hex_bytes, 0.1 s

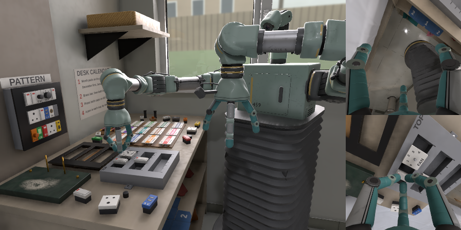R -199 309 750, 0 100 0, 96 0 -28, 11, tips 0 -16 145, 11 6 144, -11 6 144. L 153 201 588, 0 100 0, -71 0 70, 142, tips 0 82 147, 71 -41 147, -71 -41 147. Base. Camera 398, -1 24 97, 100 3 0

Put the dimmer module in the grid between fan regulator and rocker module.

9527817FC8058078A1B79800800800800800800800800800800800800800800800000800800800800800800800800800800800800
